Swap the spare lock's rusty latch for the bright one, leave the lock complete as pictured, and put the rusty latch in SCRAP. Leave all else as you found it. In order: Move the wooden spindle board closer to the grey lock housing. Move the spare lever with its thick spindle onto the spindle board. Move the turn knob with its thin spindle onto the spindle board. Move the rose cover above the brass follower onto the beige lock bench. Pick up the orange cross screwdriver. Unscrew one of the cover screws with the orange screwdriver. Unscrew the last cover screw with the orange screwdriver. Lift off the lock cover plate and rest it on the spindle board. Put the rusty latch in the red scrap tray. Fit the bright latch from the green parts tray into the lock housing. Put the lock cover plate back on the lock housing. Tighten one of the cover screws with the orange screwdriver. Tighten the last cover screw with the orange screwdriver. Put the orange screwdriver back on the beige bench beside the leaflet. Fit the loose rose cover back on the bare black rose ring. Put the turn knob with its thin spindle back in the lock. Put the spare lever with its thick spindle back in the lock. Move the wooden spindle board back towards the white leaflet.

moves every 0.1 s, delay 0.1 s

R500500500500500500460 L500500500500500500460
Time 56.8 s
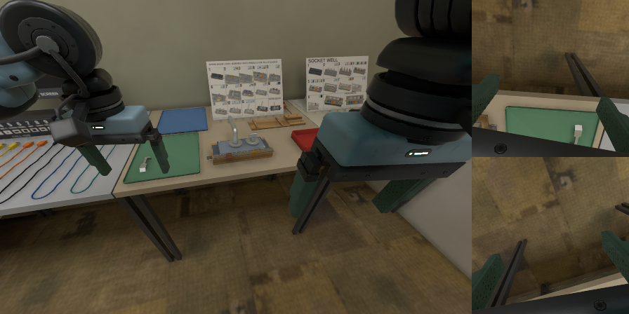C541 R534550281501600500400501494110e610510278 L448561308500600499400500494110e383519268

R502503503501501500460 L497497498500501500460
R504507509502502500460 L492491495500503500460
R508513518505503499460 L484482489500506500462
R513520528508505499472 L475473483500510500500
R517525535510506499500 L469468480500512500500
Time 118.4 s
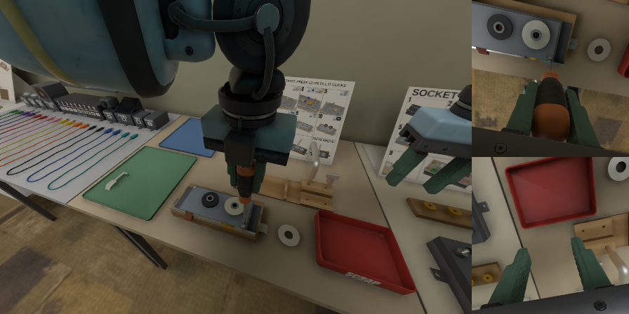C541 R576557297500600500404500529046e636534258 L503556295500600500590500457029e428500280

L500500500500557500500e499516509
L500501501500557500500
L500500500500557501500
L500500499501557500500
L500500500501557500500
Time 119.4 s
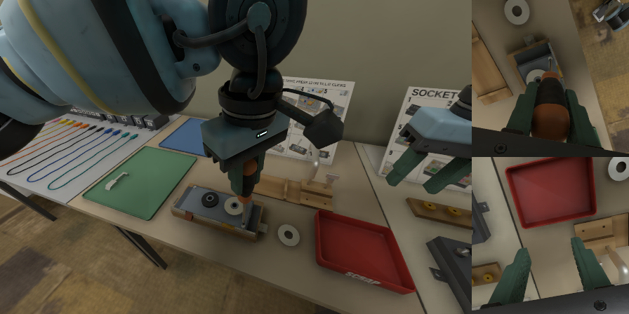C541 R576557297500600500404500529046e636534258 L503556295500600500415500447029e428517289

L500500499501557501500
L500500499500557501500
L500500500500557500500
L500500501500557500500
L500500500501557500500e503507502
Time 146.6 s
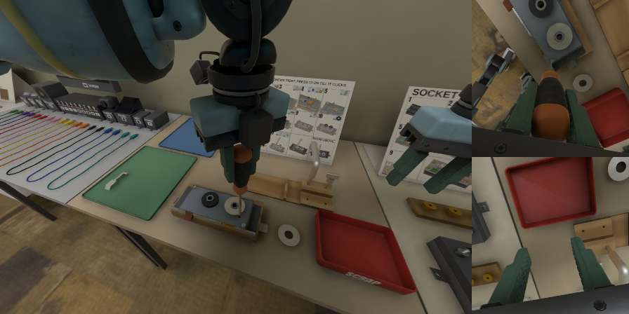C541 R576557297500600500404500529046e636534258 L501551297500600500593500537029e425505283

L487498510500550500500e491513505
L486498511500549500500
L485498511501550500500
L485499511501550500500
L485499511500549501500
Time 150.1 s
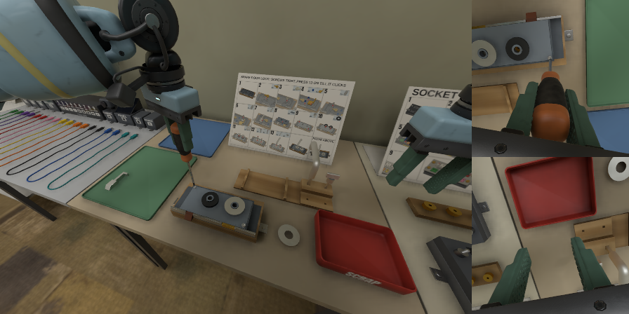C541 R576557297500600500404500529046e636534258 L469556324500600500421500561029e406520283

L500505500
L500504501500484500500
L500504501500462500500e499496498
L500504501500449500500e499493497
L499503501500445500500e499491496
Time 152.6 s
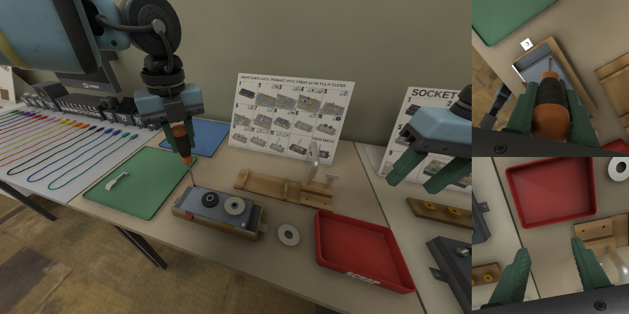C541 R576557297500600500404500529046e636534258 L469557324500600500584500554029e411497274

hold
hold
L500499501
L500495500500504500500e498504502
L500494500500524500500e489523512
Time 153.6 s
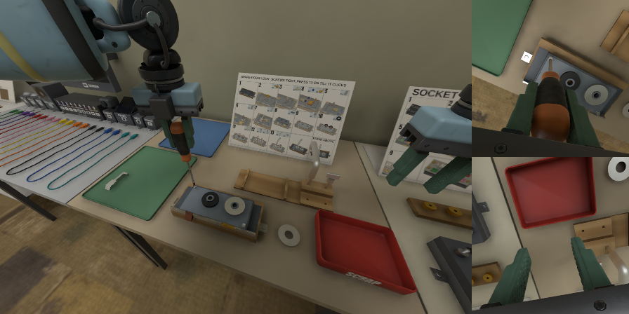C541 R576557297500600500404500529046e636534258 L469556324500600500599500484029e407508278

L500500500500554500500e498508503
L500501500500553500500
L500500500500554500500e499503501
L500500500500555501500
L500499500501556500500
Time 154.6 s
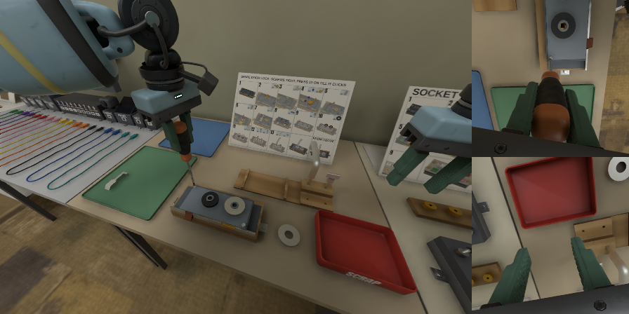C541 R576556297500600500404500529046e636534258 L469555324500600500437500423029e406517282

L500500500500558500500e500505502
L500500500500557500500
L500500499500557501500
L500501499500557501500
L501500500501557500500
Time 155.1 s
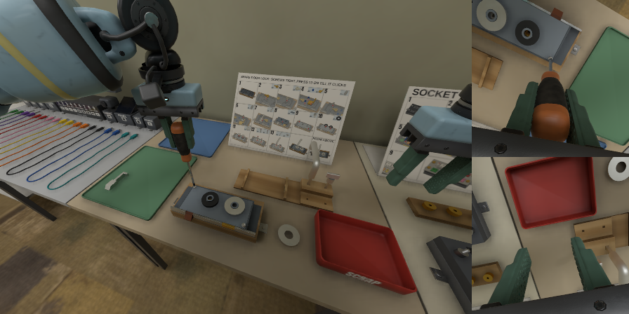C541 R576557297500600500404500529046e636534258 L469556323500600500400500508029e406521284

L500500500500555500500
L500501500500537501500e501502501
L500504500500515501500
L500505500
L500505500500499500500
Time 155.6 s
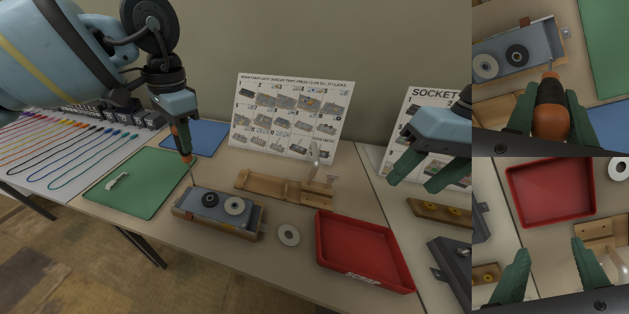C541 R576557297500600500404500529046e636534258 L469557324500600500434500575029e406524285

L500504500500482499500
L500504500500460499500
L500504501500447499500
L500504501499443500500
L500504501500442499500
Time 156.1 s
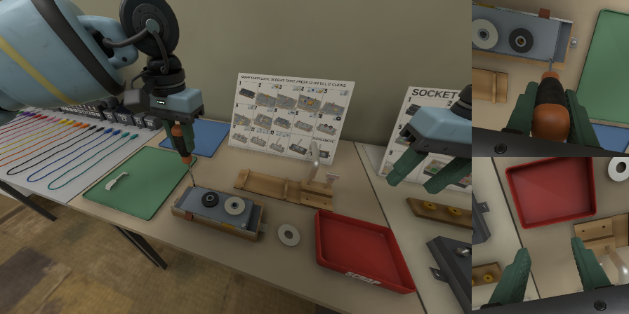C541 R576557297500600500404500529046e636534258 L469557324500600500403500526029e406524285

L500504501500442499500
L500504501500442499500
L500504501500442500500
L500504501500442500500e498492496
L500504501500442499500
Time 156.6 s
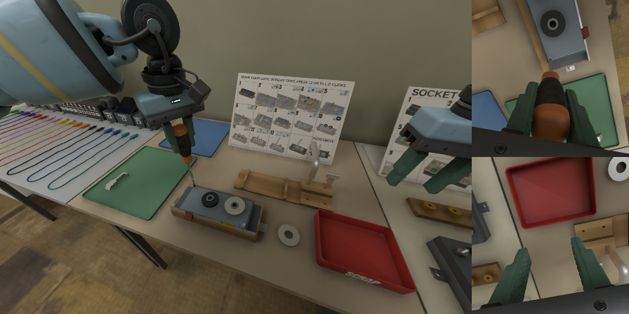C541 R576557297500600500404500529046e636534258 L469557324500600500424500435029e406521284

L499504501500442499500
L500504501500441499500
L500503501500442500500e499491496
L500503500500442500500
L500503500500442500500
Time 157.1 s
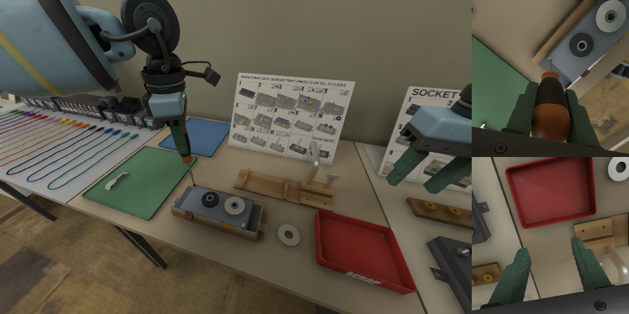C541 R576557297500600500404500529046e636534258 L469557324500600500530500405029e406517282

L499503500500442500500
L499503500500442500500e500489495
L500503500500442500500
L500503500500442500500
L500503501500442500500
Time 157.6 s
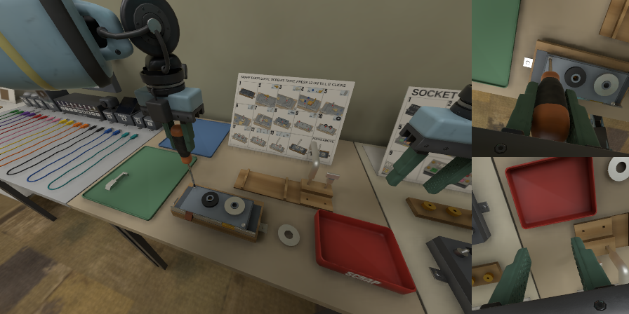C541 R576557297500600500404500529046e636534258 L469557323500600500598500481029e406512280

L500503501500442500500e502488494
L500503500500443500500
L500503500500459500500
L500503501500481500500
hold
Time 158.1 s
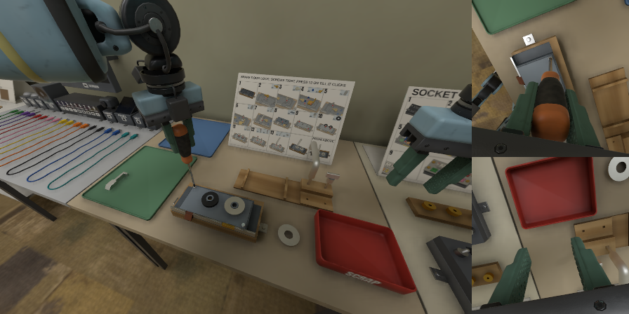C541 R576557297500600500404500529046e636534258 L469557323500600500576500565029e407506278

hold
L500499500
L500495500500504500500
L500494500500524500500
L500497500501545500500
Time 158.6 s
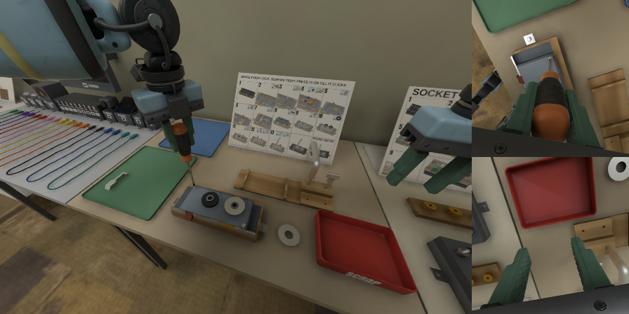C541 R576557297500600500404500529046e636534258 L469556323500600500580500560029e407506277

L499500500501554501500e498508504
L500500500500556501500
L500500500500557501500
L500500501500557500500
L500500500500557500500
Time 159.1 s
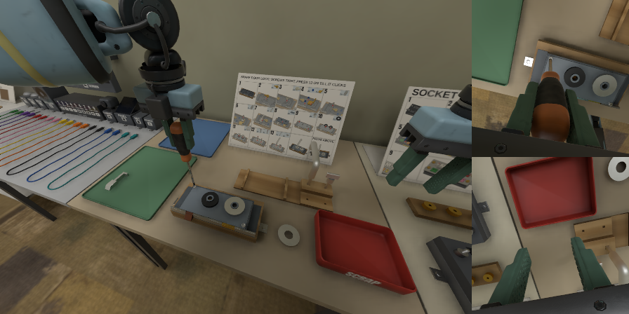C541 R576557297500600500404500529046e636534258 L469555323500600500593500463029e406511280

L500500500500557500500e498507502
L500500500500557501500
L500500500500557501500
L500500500500557500500
L500500500500557500500
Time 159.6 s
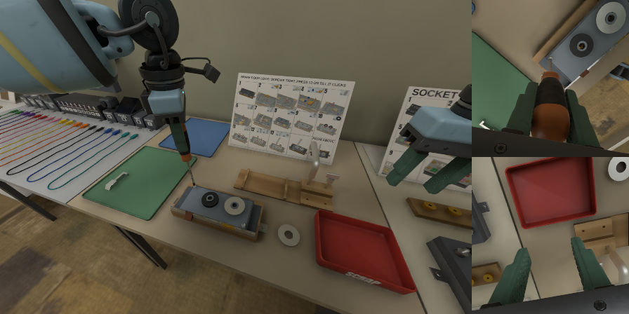C541 R576557297500600500404500529046e636534258 L469555323500600500512500401029e406516282

L500500500500556501500e501507503
L501500500500556501500
L501500500500557500500
L500500500500557500500
L500500500500557500500e501505502
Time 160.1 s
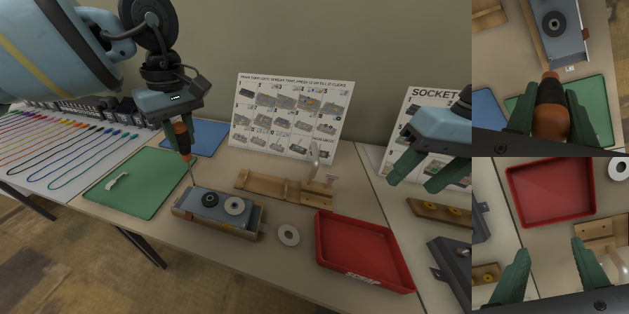C541 R576557297500600500404500529046e636534258 L469556324500600500419500441029e406521284

L500500500500557501500
L500500500501557501500
L500500500501557500500
L500500499500557500500
L500500499500553501500e501502501
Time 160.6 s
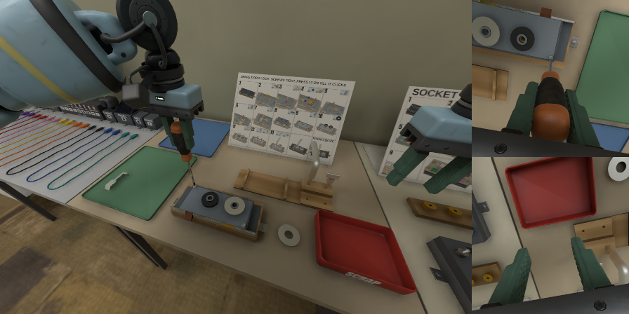C541 R576557297500600500404500529046e636534258 L469555324500600500410500543029e406525285

L501502500500534501500
L500504500e499498499
L500506500e498496498
L500504500500496500500e497495497
L500504500500476500500e497495497
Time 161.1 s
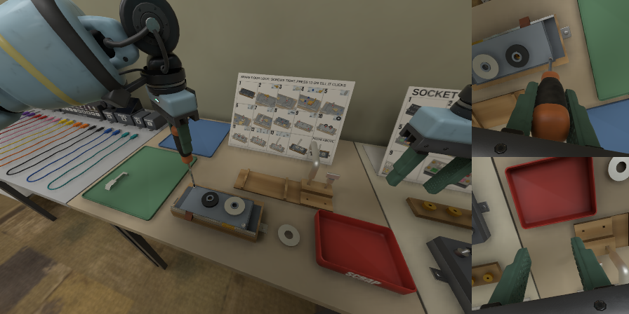C541 R576557297500600500404500529046e636534258 L469557323500600500434500575029e406525285

L500504500500455499500e497494497
L500504501500445499500e498493497
L500503501499442499500
L500503501499442499500
L500503501500442499500
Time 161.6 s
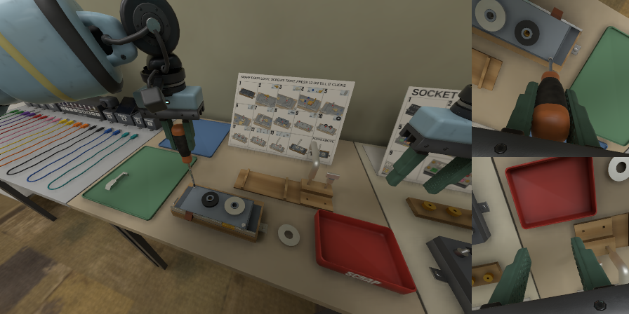C541 R576557297500600500404500529046e636534258 L469557324500600500400500498029e406521284

L500503500500442499500e499492497
L500503501500442499500
L500503501500442499500
L500503501500442499500e500492497
L500503501500442500500
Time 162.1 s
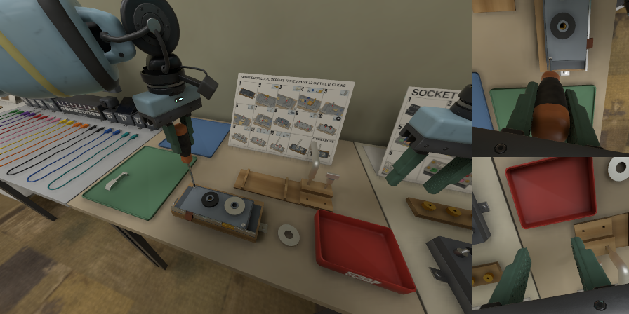C541 R576557297500600500404500529046e636534258 L469557324500600500454500411029e406517282

L500503500500442500500
L500503500500444500500
L499503500500446499500
L499503501500445499500
L500503501500443500500
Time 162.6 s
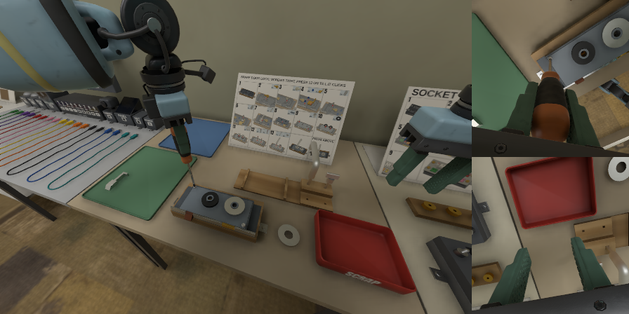C541 R576557297500600500404500529046e636534258 L469557324500600500553500415029e406513281

L500503500500443500500
L500503500500442500500e501488494
L500503500500442500500
L500503500500442500500
L500503501500442500500
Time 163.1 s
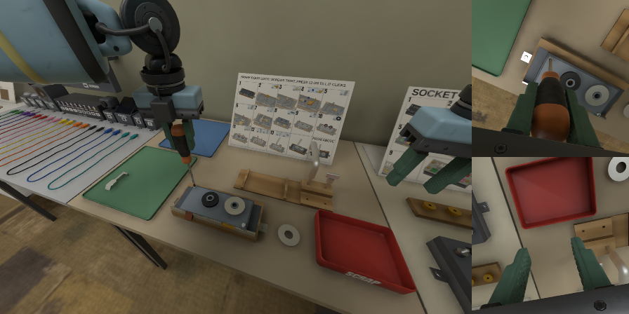C541 R576557297500600500404500529046e636534258 L469557323500600500600500505029e407508278

L500503501500443500500e504488494
L500503501500461500500
hold
L500503500500496500500
hold
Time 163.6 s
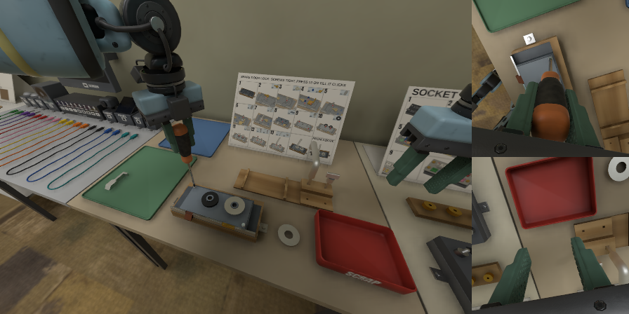C541 R576556297500600500404500529046e636534258 L469557323500600500576500565029e408503276

hold
L500499500
L500495500500504500500e498505503
L500494500500524500500e496512506
L499497501500545500500
L500500501500554501500
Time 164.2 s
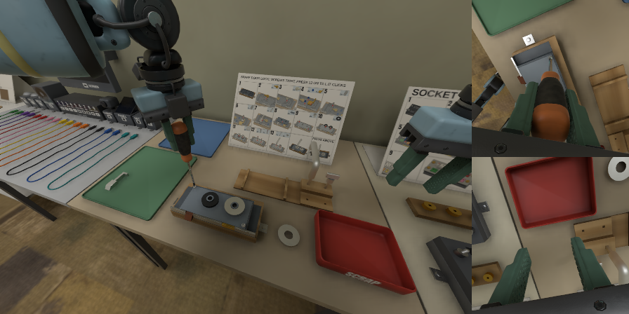C541 R576557297500600500404500529046e636534258 L469555323500600500585500553029e407505277

L500500500501556501500
L500500500501557500500
L500500500500557500500e498508503
L500500500500555501500e500502501
L500500500500553501500
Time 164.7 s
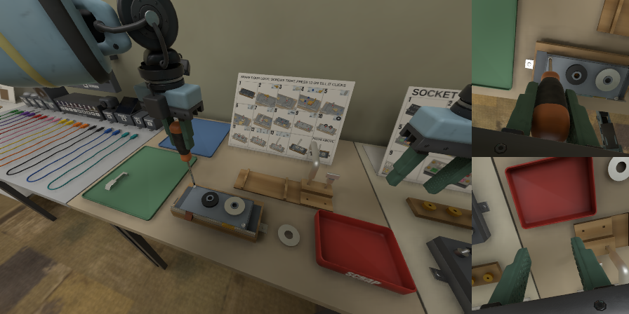C541 R576557297500600500404500529046e636534258 L469555323500600500589500454029e406512280

L500500500500553500500
L500500500500556500500
L500500500500557501500e500507503
L501500500500557501500
L501500500500557500500
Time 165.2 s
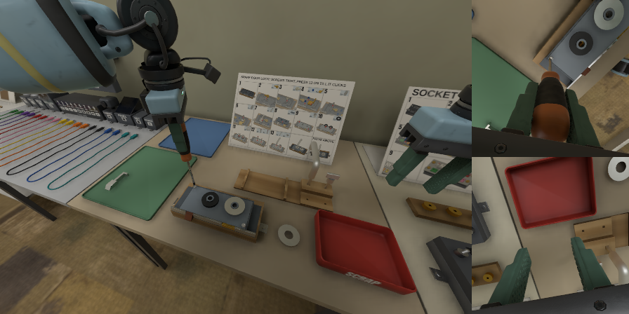C541 R576557297500600500404500529046e636534258 L469555324500600500506500400029e406516282

L500500500500557500500
L499500500500557501500e500506502
L500500500500557501500
L501500500500557501500
L500500500500556500500
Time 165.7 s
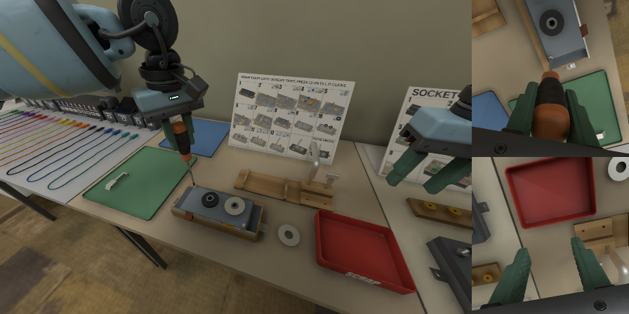C541 R576557297500600500404500529046e636534258 L469555324500600500415500447029e406520284

L500500500500557500500
L500500499500557501500e501506502
L501500499501557501500
L500500500500555500500
L500502500500538500500
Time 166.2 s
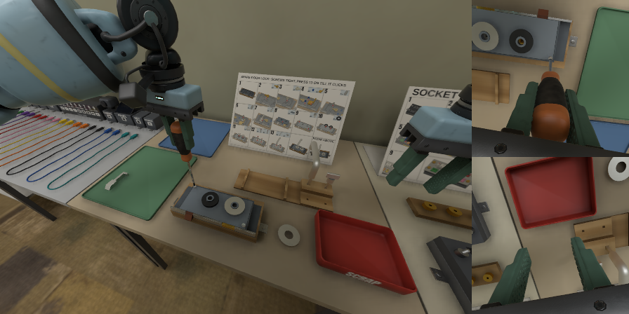C541 R576557297500600500404500529046e636534258 L469555323500600501413500549029e407524285

L500504500500515500500
L500505500
L500505500500499500500
L500504500500481500500
L500504500500458500500
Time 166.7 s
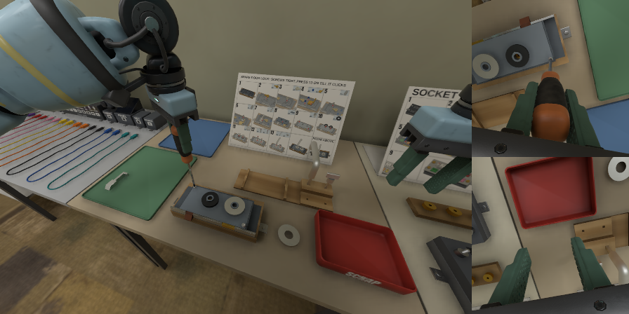C541 R576557297500600500404500529046e636534258 L469557323500600500434500575029e407526286

L500504501499446499500
L500504501499442499500
L500504501500442500500
L500504500500442500500
L500504500500442499500e499493498
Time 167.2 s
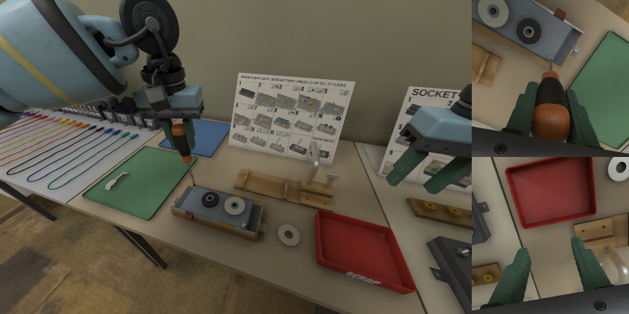C541 R576557297500600500404500529046e636534258 L469557324500600500400500491029e406525285

L500504501500442499500e498492497
L500504501500442499500e498493497
L500503501500442499500e498494497
L500503501500442499500
L500503501500442499500
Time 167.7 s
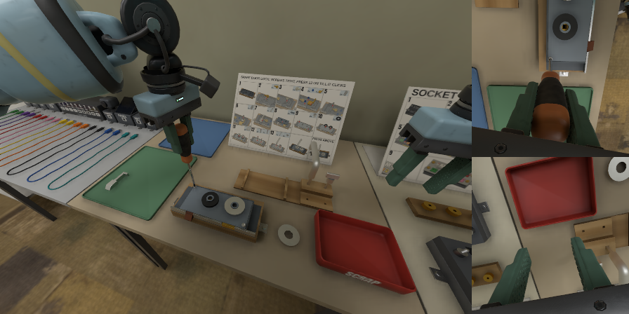C541 R576557297500600500404500529046e636534258 L469557324500600500460500409029e406520284

L500503500500442499500
L500503500500442499500e498491496
L500503500500442499500
L500503501500442499500
L500503501500442499500
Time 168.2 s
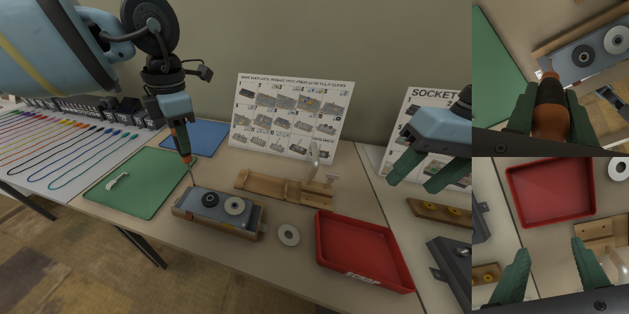C541 R576557297500600500404500529046e636534258 L469557324500600500561500421029e406516282

L500503501500442499500e500489495
L500503500500442500500
L500503500500442500500
L500503500500443500500
L500503501500444499500
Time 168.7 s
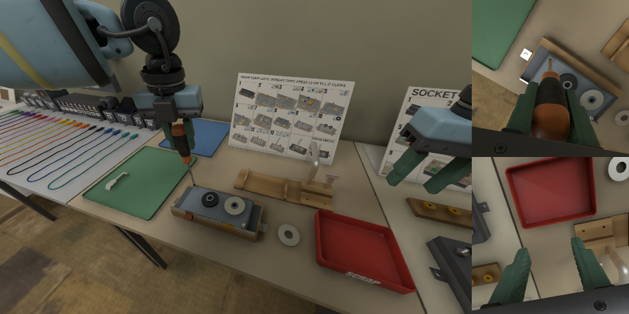C541 R576557297500600500404500529046e636534258 L469557323500600500599500516029e406511280

L500503501500461500500
L500503501500483500500
hold
hold
L500499500
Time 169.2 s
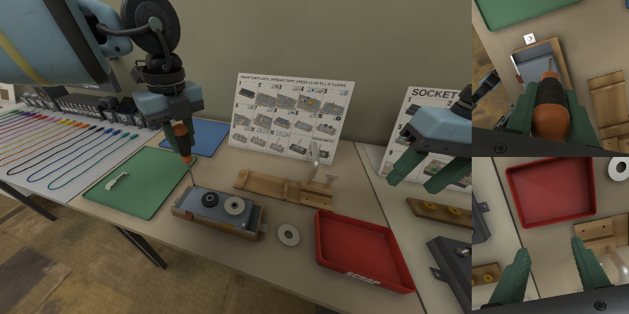C541 R576557297500600500404500529046e636534258 L469557323500600500575500566029e407509279

L500495500500504500500e501494497
L500494500500524500500
L500497500501545500500
L500500500501554500500
L499500500500556501500
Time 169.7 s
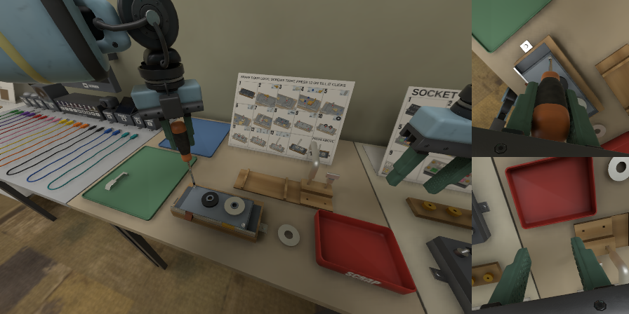C541 R576557297500600500404500529046e636534258 L469555323500600500597500526029e406509279

L500500500500557501500
L500500501500557501500
L500500500500557501500e500507503
L500500500500557500500
L500500500500557500500
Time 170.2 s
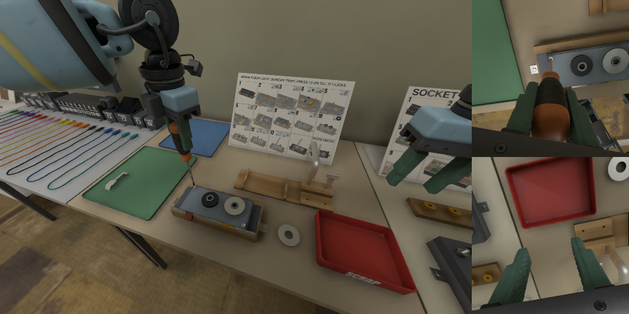C541 R576557297500600500404500529046e636534258 L469555323500600500569500428029e406515282

L500500501500557500500
L500500500500556501500
L500500500500557501500e501505502
L500500500500557500500
L501500500500557500500
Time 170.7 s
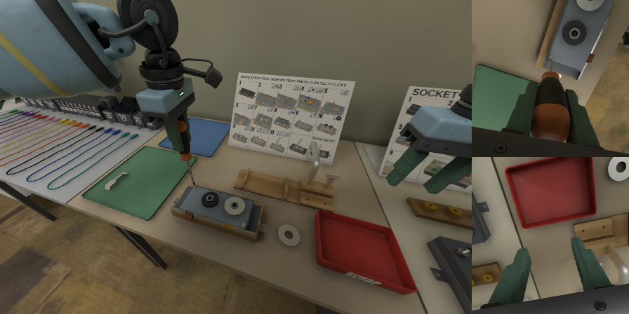C541 R576557297500600500404500529046e636534258 L469555324500600500470500405029e406519283

L501500500500557500500
L500500500500557501500
L500500499500557501500e501505502
L500500499501557500500
L500500500500557500500
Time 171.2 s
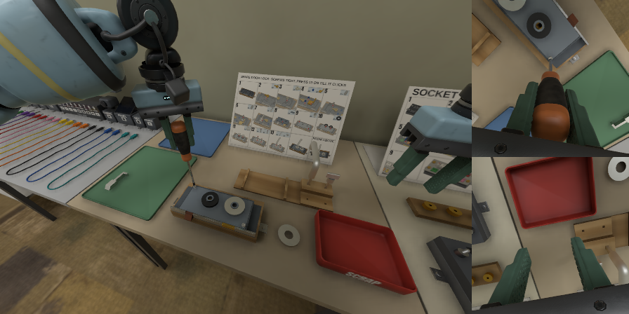C541 R576557297500600500404500529046e636534258 L469555323500600500402500481029e407524285

L500500500500556501500
L501499500500557501500e501504501
L500501500500554500500
L500502500500533500500e500499500
L500504500500512500500
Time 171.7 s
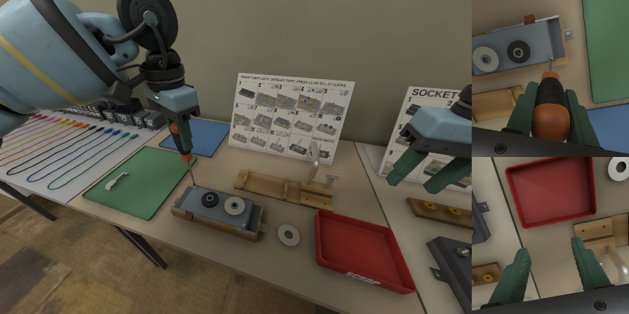C541 R576557297500600500404500529046e636534258 L469556324500600500431500572029e407527286

L500505500e498495498
L500505500500496500500e497494497
L500504500500477500500e500499500
L500504500500457500500
L500504500500446499500
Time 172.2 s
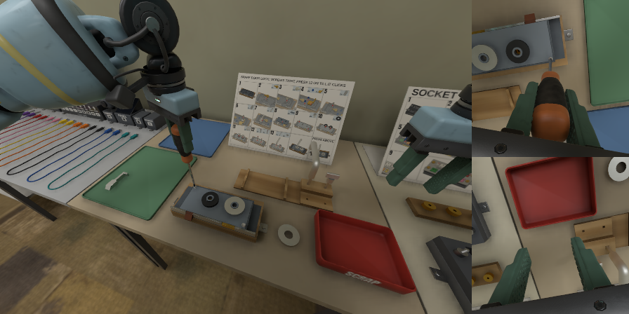C541 R576557297500600500404500529046e636534258 L469557324500600500419500559029e406525285

L500504501500443499500
L500504501499442499500
L500503501499442499500e499494498
L500503500500442499500
L500504500500442499500
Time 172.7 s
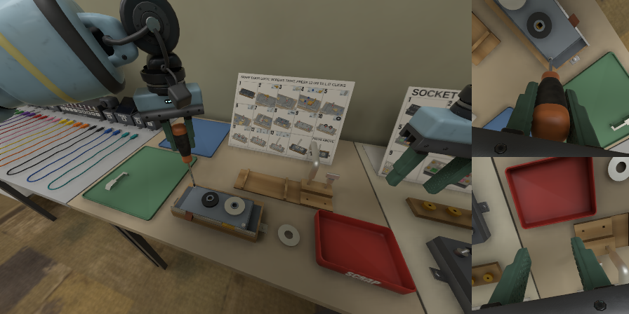C541 R576557297500600500404500529046e636534258 L469557324500600500409500458029e406523285

L500503501500442499500e499492497
L500503501500442499500
L500503501500442499500
L500503501500442499500
L500503501500442499500e500492497
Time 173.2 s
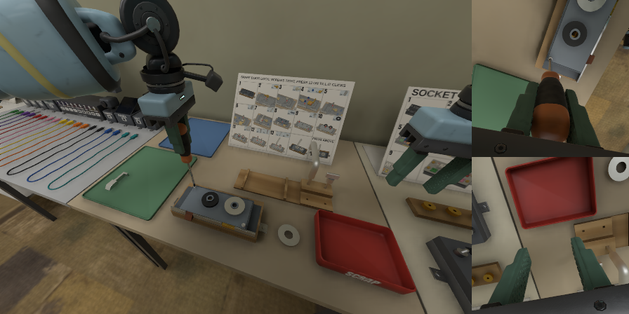C541 R576557297500600500404500529046e636534258 L469557324500600500493500400029e406519283

L500503500500442499500
L500503500500442500500
L500503500500442500500e500491496
L500503500500442499500
L500503500500442499500
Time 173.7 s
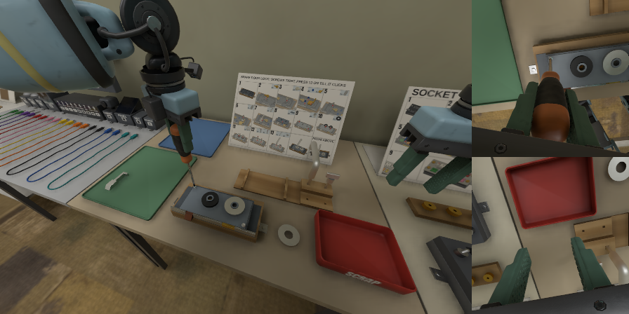C541 R576557297500600500404500529046e636534258 L469556323500600500584500446029e406514281

L500503501500442499500e502489496
L500503501500442500500
L500503501500442500500
L500503500500444500500
L500503500500463500500
